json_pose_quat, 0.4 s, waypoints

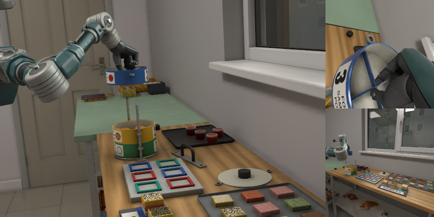R 343 -433 1112, 3 -16 -99, 99 14 1, 2, tips 15 33 124, 16 53 125, 6 45 63, -10 43 56, -22 41 51. Base. Camera -712 -1540 1272, 73 66 -18, 66 -75 -7
{"arm": {"position": [0.343, -0.433, 1.112], "rotation": [0.065, 0.653, 0.753, -0.052], "gripper": 0.002, "thumb": [0.015, 0.033, 0.124], "index": [0.016, 0.053, 0.125], "middle": [0.006, 0.045, 0.063], "ring": [-0.010, 0.043, 0.056], "little": [-0.022, 0.041, 0.051]}, "base": [0.000, 0.000, 0.000]}

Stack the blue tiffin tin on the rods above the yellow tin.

{"arm": {"position": [0.299, -0.489, 1.091], "rotation": [0.064, 0.650, 0.756, -0.051], "gripper": 0.000, "thumb": [0.015, 0.039, 0.122], "index": [0.018, 0.047, 0.123], "middle": [0.006, 0.044, 0.063], "ring": [-0.011, 0.042, 0.056], "little": [-0.021, 0.041, 0.051]}}
